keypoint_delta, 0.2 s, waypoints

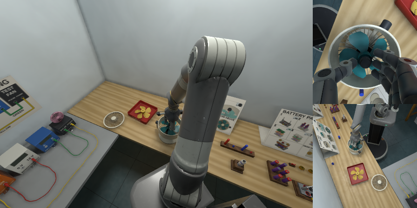R 103 735 512, 0 100 6, -7 -6 100, 38, tips 0 -31 176, 30 29 178, 0 30 178, -30 29 178. Base. Head -27 46. Camera 891, 0 72 70, 100 0 0

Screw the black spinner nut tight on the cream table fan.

R504500502515500509472500487t500500500i500500500m500500500r500500500 B500500500
